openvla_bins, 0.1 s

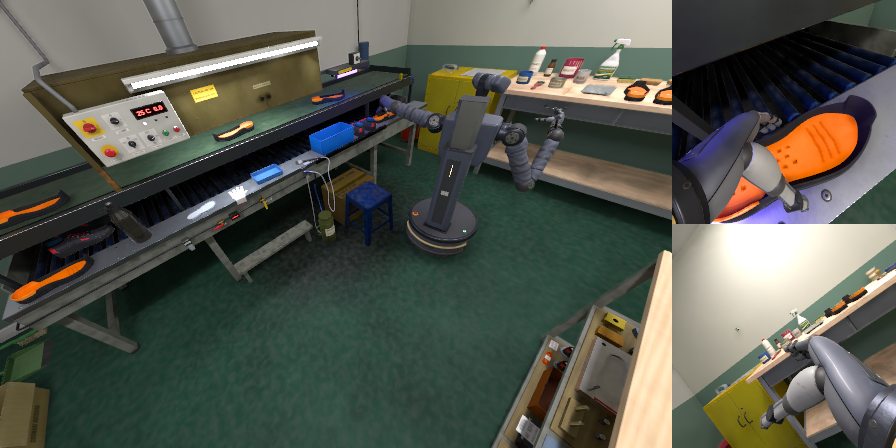R 1359 -707 1446, -16 -66 74, 87 -44 -20, 96, tips 15 -12 123, 21 106 124, 4 106 125, -13 107 122, -28 104 102. L 462 -1033 2127, 48 48 74, 51 54 -67, 96, tips 15 18 120, 21 -112 120, 4 -112 122, -13 -114 118, -28 -111 98. Base. Camera 1592, -10 -71 -70

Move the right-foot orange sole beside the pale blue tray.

128 128 128 128 128 128 255 128 128 128 128 128 128 128 128 128 128 128 128 128 128 128 128 129 129 128 128 128 255 128 128 128 128 128 128 128 128 128 128 128 128 128 128 128 128 128 128
